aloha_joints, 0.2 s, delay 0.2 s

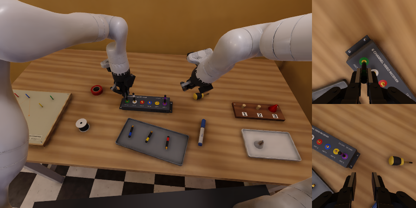R joints 19 9 0 115 -2 28 2, 500 -170 193, 44 17 -88, 35 -94 0, 27. L joints 25 41 3 75 -2 65 -66, 570 108 100, 0 1 -100, 69 -73 -1, 9. Camera 50 -4 670, 61 -4 -79, -7 -100 0
[0.438, 0.707, 0.049, 1.310, -0.030, 1.130, -1.144, 0.10, 0.328, 0.150, -0.009, 2.013, -0.027, 0.491, 0.043, 0.31]

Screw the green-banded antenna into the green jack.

[0.331, 0.713, -0.138, 1.309, 0.099, 1.126, -0.748, 0.07, 0.329, 0.151, -0.008, 2.011, -0.026, 0.493, 0.042, 0.31]
